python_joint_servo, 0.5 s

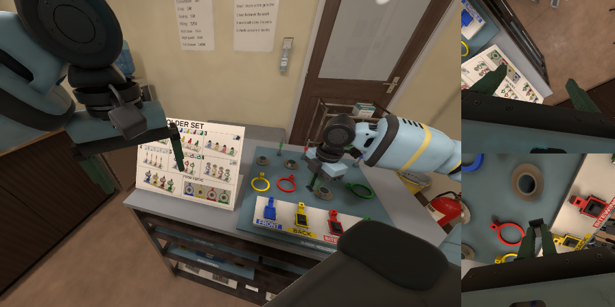R joints 75 89 -51 118 89 -90 -52, 375 -463 956, 0 0 -100, -99 16 0, 13. L joints 123 9 -66 91 101 -115 86, 432 5 1161, 0 0 -100, 0 100 0, 110. Torso joints 432. Base. Camera 178 -40 1357, 72 -37 -59, -45 -89 0
right.servo_j([1.303, 1.553, -0.885, 2.059, 1.559, -1.578, -0.903])
right.gripper.move(0.013)
left.servo_j([2.155, 0.159, -1.150, 1.581, 1.756, -2.009, 1.500])
left.gripper.move(0.110)
torso.move(0.432)
base.move(0.000, 0.000, 0.000)

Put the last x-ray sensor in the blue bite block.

right.servo_j([1.435, 1.270, -0.961, 2.214, 1.496, -1.728, -1.266])
right.gripper.move(0.008)
left.servo_j([2.153, 0.160, -1.150, 1.582, 1.756, -2.008, 1.499])
